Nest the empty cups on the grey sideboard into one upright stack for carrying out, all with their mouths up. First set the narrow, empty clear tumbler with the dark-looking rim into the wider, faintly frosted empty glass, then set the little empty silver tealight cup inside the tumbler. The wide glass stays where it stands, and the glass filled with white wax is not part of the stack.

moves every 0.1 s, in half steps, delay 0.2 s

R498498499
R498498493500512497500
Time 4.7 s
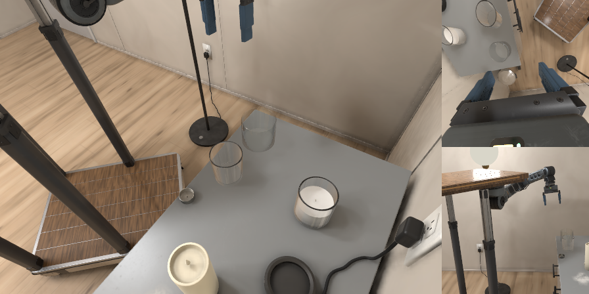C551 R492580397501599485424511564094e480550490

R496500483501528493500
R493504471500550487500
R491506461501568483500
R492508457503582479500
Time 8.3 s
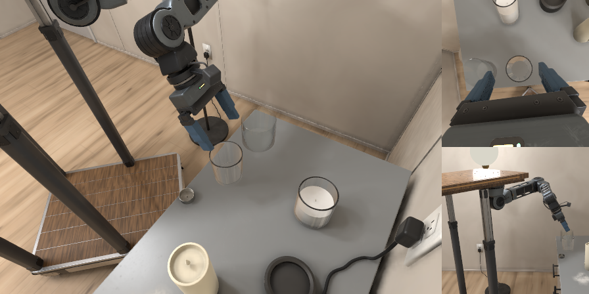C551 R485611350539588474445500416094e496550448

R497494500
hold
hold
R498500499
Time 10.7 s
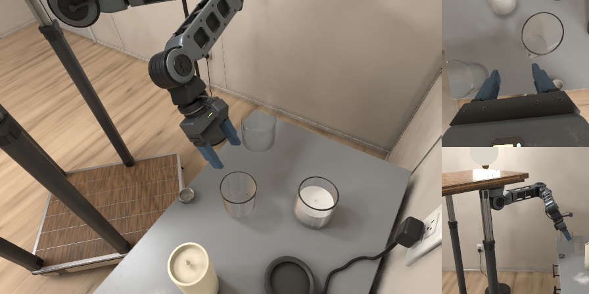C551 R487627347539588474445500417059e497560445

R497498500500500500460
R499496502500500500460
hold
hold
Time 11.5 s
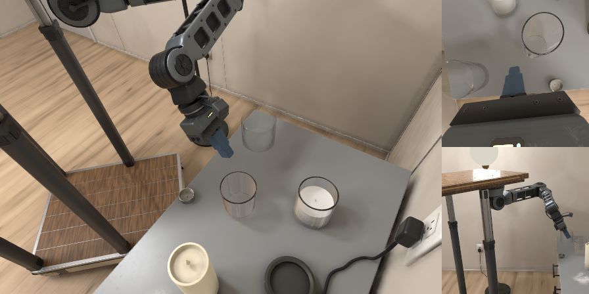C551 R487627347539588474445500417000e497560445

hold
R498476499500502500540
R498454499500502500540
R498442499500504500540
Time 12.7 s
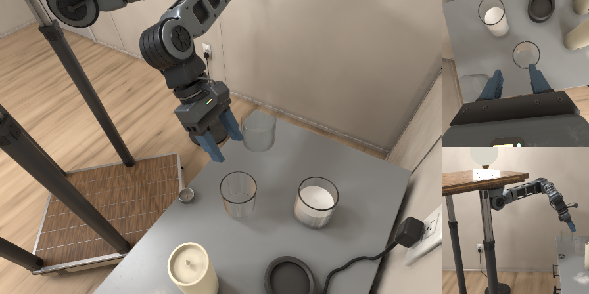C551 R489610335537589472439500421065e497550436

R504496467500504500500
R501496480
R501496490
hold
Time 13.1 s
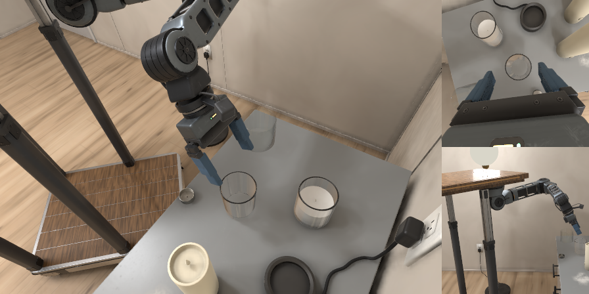C551 R490610327536589471437500422094e496551429

R498498499
hold
hold
R497496500
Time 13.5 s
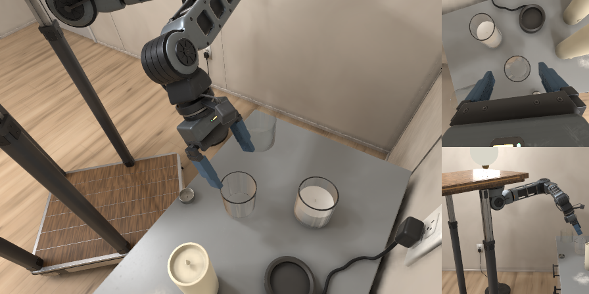C551 R490610326536589471437500422094e496551429

hold
R498498499
R503514497
R508532494
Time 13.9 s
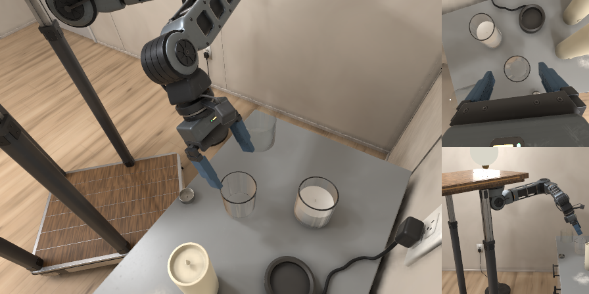C551 R490611326536589470437500422094e496551429

R509544492500500497500
R506548492
R504544495
R503536497
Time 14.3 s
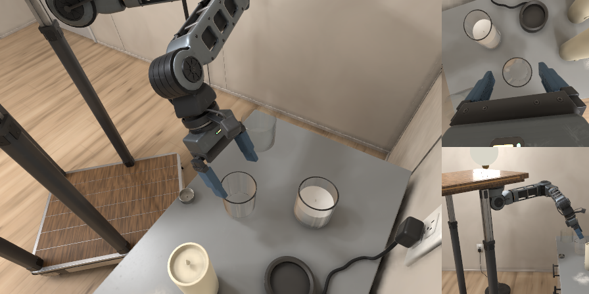C551 R492620324537588470437500422094e497557427

R501530498
R497524500
R497512500
hold
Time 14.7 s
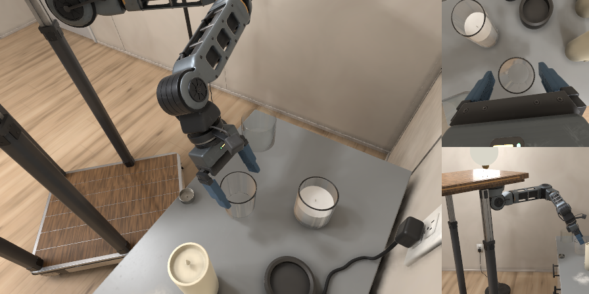C551 R493627324537588470437500422094e497562426

hold
R499496502500500500460
R499496502500500500460
R499496502500500500460
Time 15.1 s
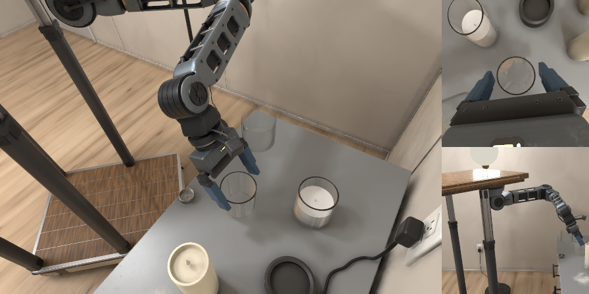C551 R493628324537588470437500422094e497562426

R497496500
hold
R497496500500502500460
R499496502500500500460
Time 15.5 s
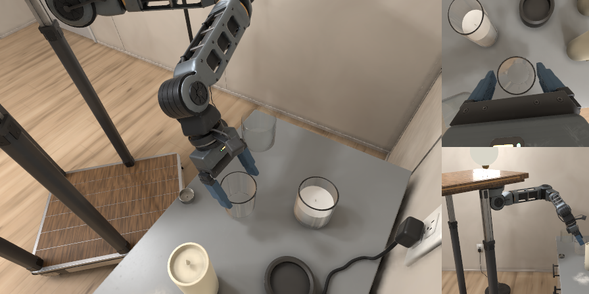C551 R493628324537588470437500422078e497562426

R499496502500500500490
R498496499500500500490
R498496499500500500490
R497496500
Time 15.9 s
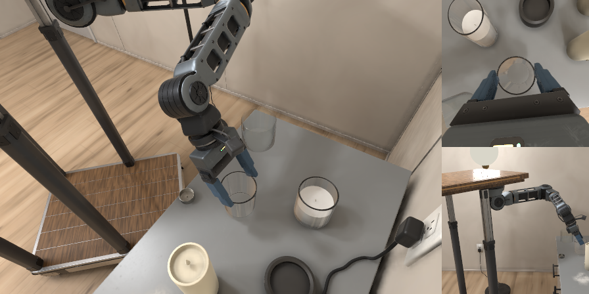C551 R493628324537588470437500423077e497562426

Re500492500
hold
hold
hold
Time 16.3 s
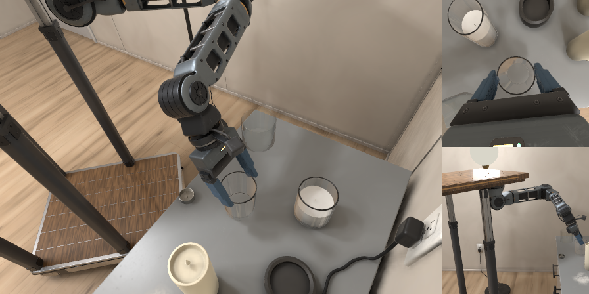C551 R493628324537588470437500423077e497561426

R499474502500498500500
R500448506
R502422510500496500500
R501406517500492500500
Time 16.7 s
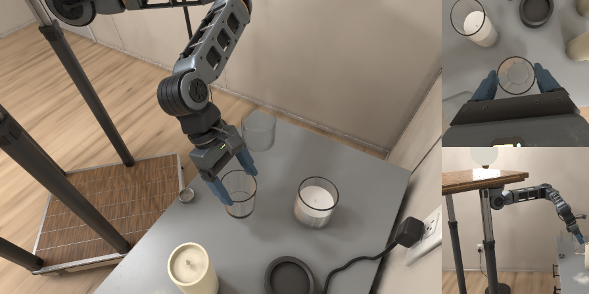C551 R493623324537588471437500422077e497558427

R507400532498490499500
R513406550498490499500e491442550
R517426570500492500500e490452570
R522446585500492500500e488470585
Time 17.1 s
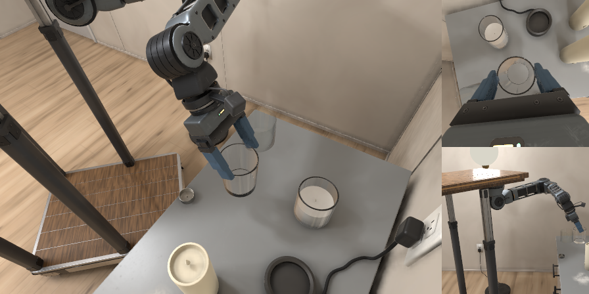C551 R495604331539588473442500418077e496547434

R526468596500492500500e486486596
R527484601500492500500e481494602
R527494601500492500500e477500601
R527500601500492500500e473506600
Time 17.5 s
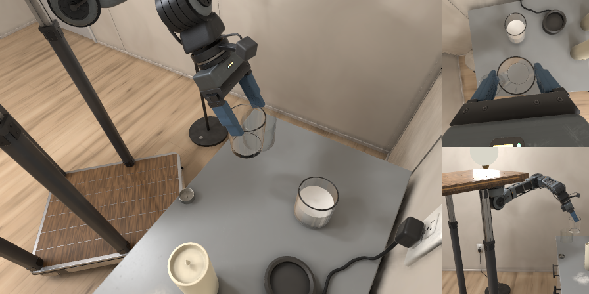C551 R501597350540588475447500415077e493543454

R525508594500492500500e471510593
R521514583500492500500
R512518557
R507516532
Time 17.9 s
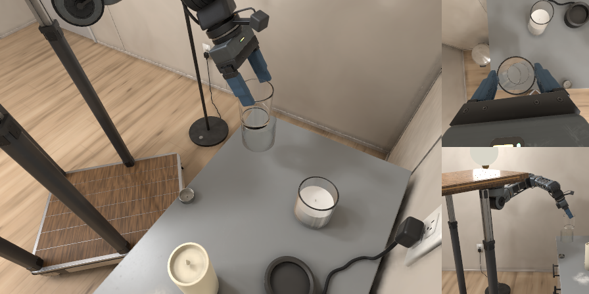C551 R507599370541588477452499412077e488545474

R502510513501498498500
R500502506
R499498502
hold
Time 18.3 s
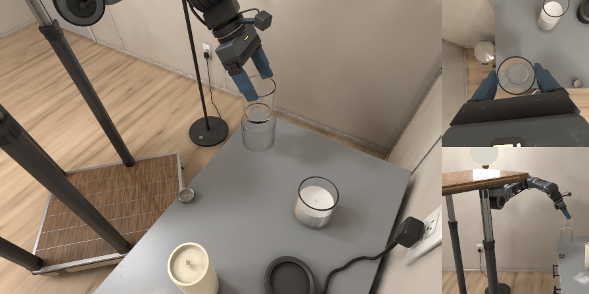C551 R508602375542588478453500412077e486547478

hold
hold
R497496500
R497498500
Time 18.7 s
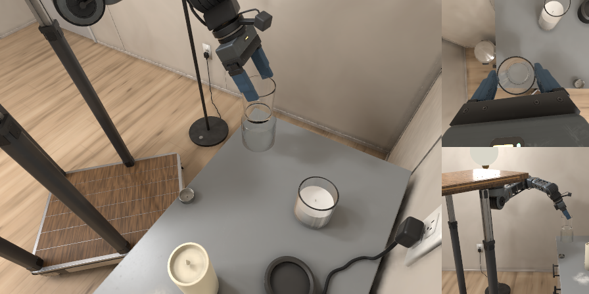C551 R508602375542588478453500412077e486547478

R498514499
R500534497
R500550497
R498556499
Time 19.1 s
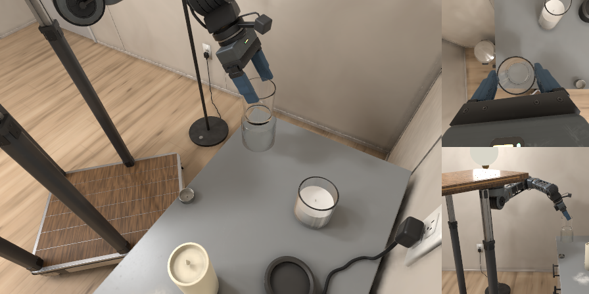C551 R509606375542588478453500412077e487550478

R497560500
R497558500
R497548500
R497534500e501518498
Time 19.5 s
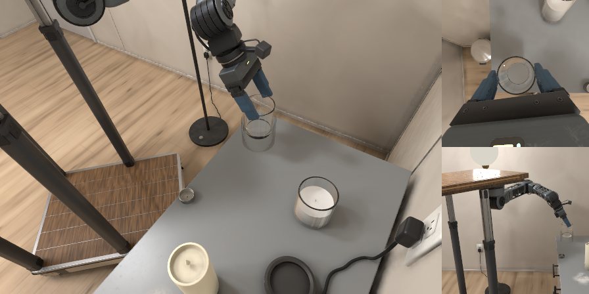C551 R509620375542588478453500412077e488559477

R499514502
hold
hold
hold
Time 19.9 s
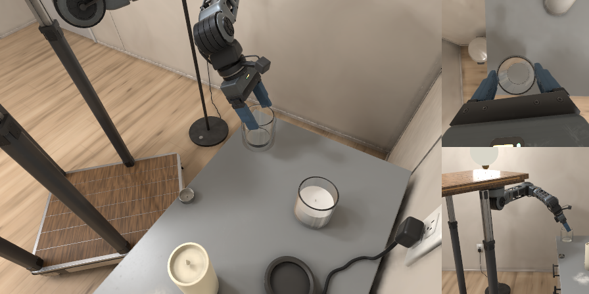C551 R509625375542588478453500412077e488561477

R498496499
R498500499
R497504500
R497504500
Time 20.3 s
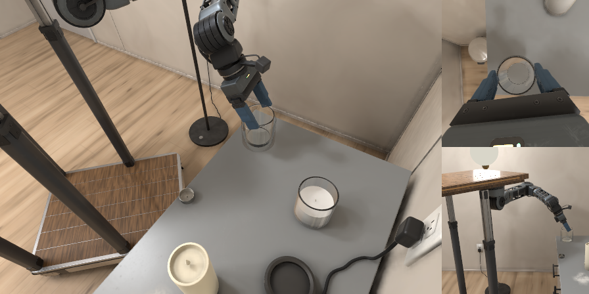C551 R509625375542588478453500412077e488562477

R497504500
R497506500
R497496500
hold
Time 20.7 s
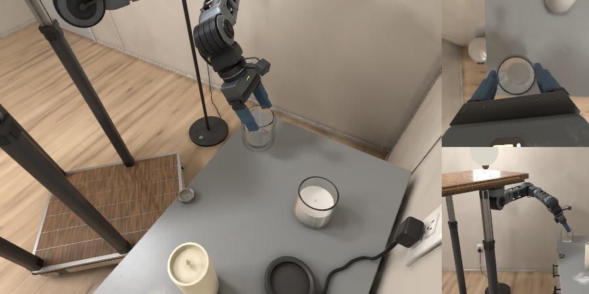C551 R509626375542588478453500412077e488562477

hold
hold
hold
hold
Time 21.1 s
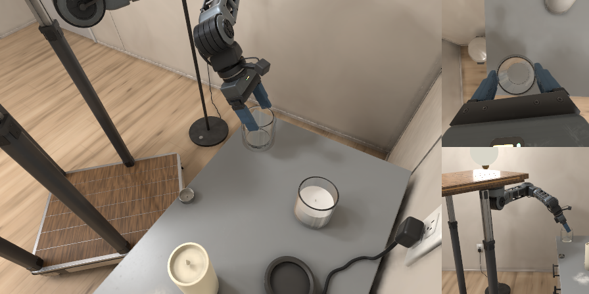C551 R509626375542588478453500412077e488562477

R500498500500500500516
hold
hold
hold
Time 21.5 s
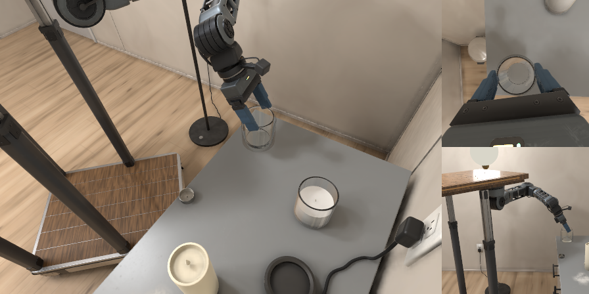C551 R509626375542588478453500412077e488562477

hold
hold
hold
hold
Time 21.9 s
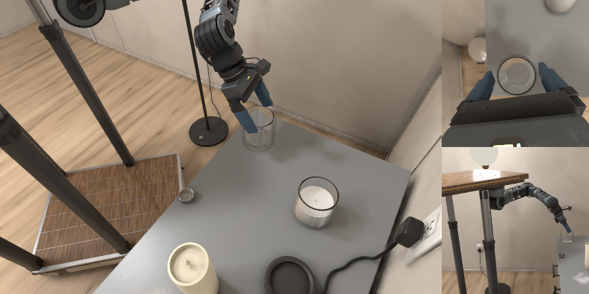C551 R509626375542588478453500412093e488563477

R497476497
R491454495500500500460
R473442482500506500460
R453446465500514500460
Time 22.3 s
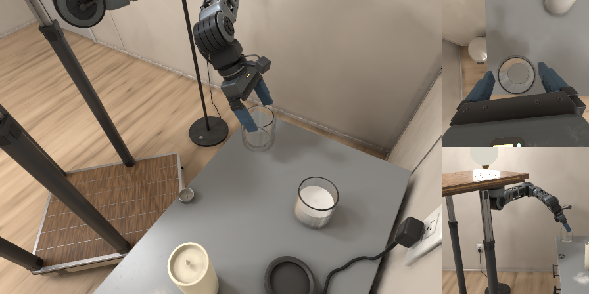C551 R508622374542588478453500412093e488560477

R434464451500518500460
R422486444502520501460
R416498441502520501460
R414500440500520500460
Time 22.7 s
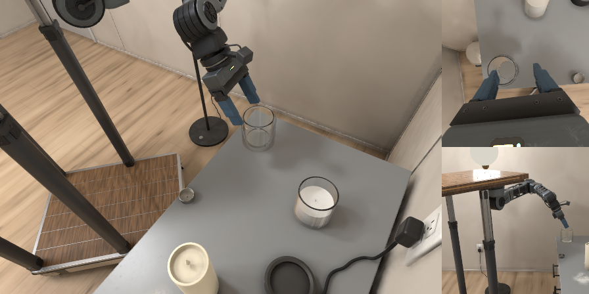C551 R495615366539588473443500418064e491555469

R414504440500518500463e522500424
R414508440500518500500e521498420
R416514441500520500500
R417522443500522500500
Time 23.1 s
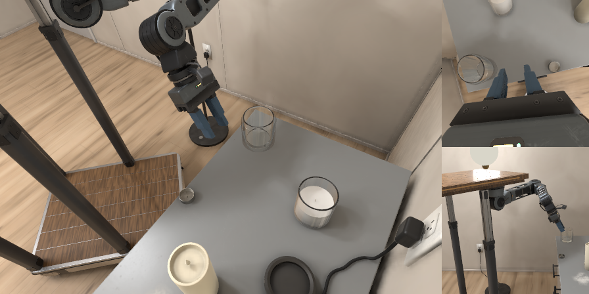C551 R477616353535588468432500427028e496555452

R422536447500522503500
R427546451500522503500
R439554461500518500500
R451558468500516500500
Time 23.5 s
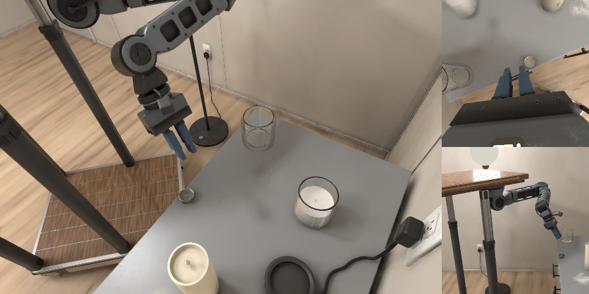C551 R460624342528589464421500438018e497561435

R467546480500512500500
R482528490500508500500
R491512495
R494504498
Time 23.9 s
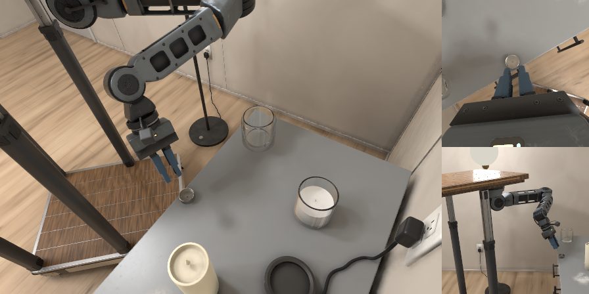C551 R453634338525589462416500446018e497569427

hold
hold
R498498499
hold
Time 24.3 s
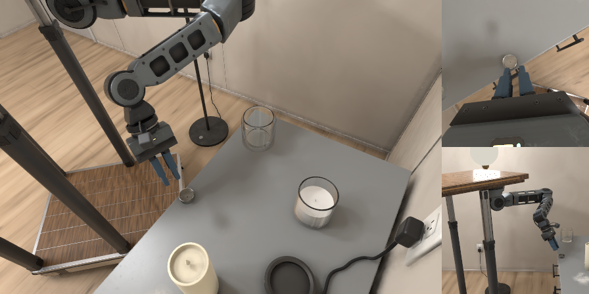C551 R452635337525589461416500446018e497569426

hold
R499496502
hold
hold
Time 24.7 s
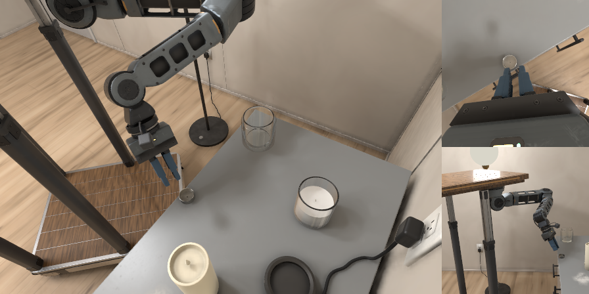C551 R452635337525589461416500446018e497570426

R508510488500502500500
R515522476502502501500
R516526475503500503500
R513526479506500502500
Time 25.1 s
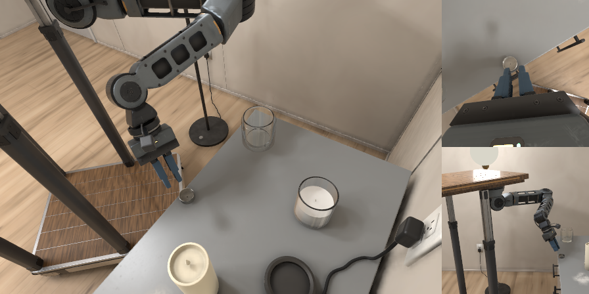C551 R454638335524589462415500447018e497571425

R510524485506500502500
R505520491505502504500
R501518498505500504500
R499514502507500504500
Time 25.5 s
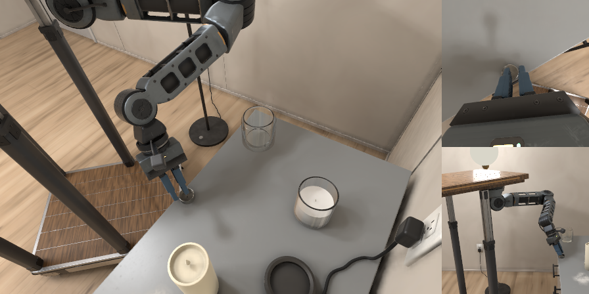C551 R457643331522591465415500447018e496573423

R496508505510500506500
R494504508515500510500
R495502506524500515500
R497502503528500519500
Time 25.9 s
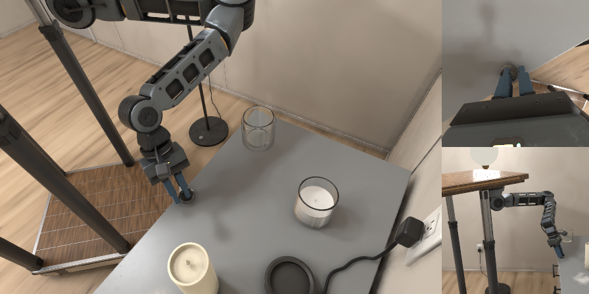C551 R456646332517595473415500447018e496573421

R497502500530500520500
R499502502528500519500
R498502499521500513500
R498500499512500508500e496498480
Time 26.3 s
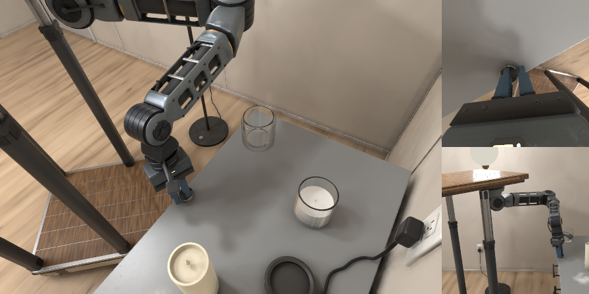C551 R456647332504600494415500447018e495572414

hold
hold
hold
R499496502500500500497
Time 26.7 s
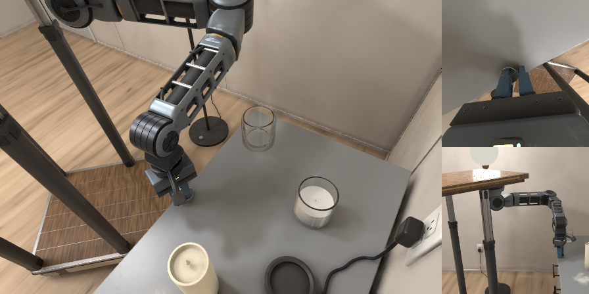C551 R456648332500600500415500447018e495571412

hold
hold
hold
hold
